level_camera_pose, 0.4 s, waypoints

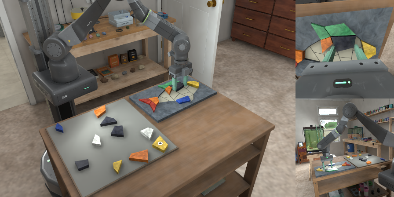R 141 691 1123, 0 100 0, 81 0 58, 62. Base. Camera 719, -2 56 83, 100 3 0
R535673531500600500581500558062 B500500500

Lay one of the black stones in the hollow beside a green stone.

R535673531500600500581500558077
